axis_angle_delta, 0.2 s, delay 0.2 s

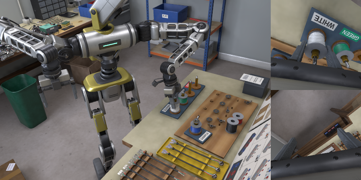R 352 -305 291, 0 0 -100, 0 100 0, 110. L 345 246 66, 15 13 -98, -67 74 -1, 51. Base. Camera 1229 -304 868, -77 29 -56, 39 92 -7

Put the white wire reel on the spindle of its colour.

right position: 0.0 0.0 0.0
left position: 0.0 0.0 0.0; rotation: -0.59 -0.74 -0.31 0.1; gripper: 6.4
base: 0.0 0.0 0.0
